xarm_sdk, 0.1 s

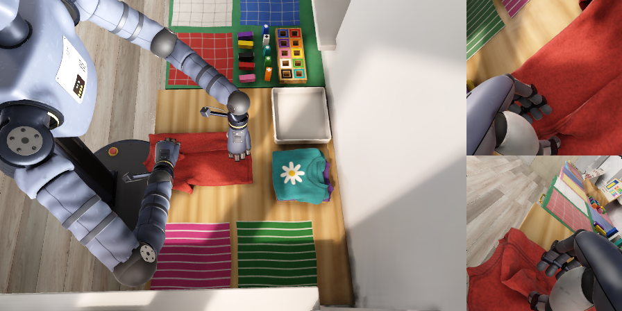R 280 -51 801, 0 26 -97, 0 97 26, 28, tips 15 25 124, 21 68 125, 4 68 125, -13 69 121, -28 70 109. L 512 -23 796, 0 27 -96, 0 96 27, 31, tips 15 -25 124, 21 -70 125, 4 -71 125, -12 -70 121, -28 -72 109. Base. Camera 487 -534 1985, 2 37 -93, 100 -3 1
right.set_servo_cartesian([279.8, -51.1, 801.3, 164.9, 0.0, 179.8])
right.set_gripper_position(250)
right.move_thumb(15.3, 25.2, 124.4)
right.move_index(21.0, 68.4, 125.3)
right.move_middle(4.1, 68.5, 125.2)
right.move_ring(-12.6, 68.8, 121.3)
right.move_little(-27.7, 70.3, 109.1)
left.set_servo_cartesian([511.7, -22.8, 796.3, 164.4, 0.1, -179.9])
left.set_gripper_position(273)
left.move_thumb(15.0, -24.7, 124.3)
left.move_index(20.8, -70.0, 125.4)
left.move_middle(3.9, -71.0, 125.0)
left.move_ring(-12.4, -70.0, 121.4)
left.move_little(-27.9, -72.5, 109.1)
base.move(0.0, 0.0, 0.0)

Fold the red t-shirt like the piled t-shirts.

right.set_servo_cartesian([279.7, -66.1, 806.6, 171.0, -0.2, 179.8])
right.set_gripper_position(207)
right.move_thumb(15.3, 31.1, 123.5)
right.move_index(21.0, 65.5, 124.8)
right.move_middle(4.1, 66.8, 125.2)
right.move_ring(-12.6, 63.9, 121.3)
right.move_little(-27.7, 65.4, 109.1)
left.set_servo_cartesian([510.7, -32.1, 798.4, 170.0, -0.1, -179.9])
left.set_gripper_position(244)
left.move_thumb(14.9, -25.3, 124.3)
left.move_index(20.9, -68.4, 124.9)
left.move_middle(3.9, -70.0, 125.0)
left.move_ring(-12.4, -69.6, 121.4)
left.move_little(-27.8, -72.1, 109.1)
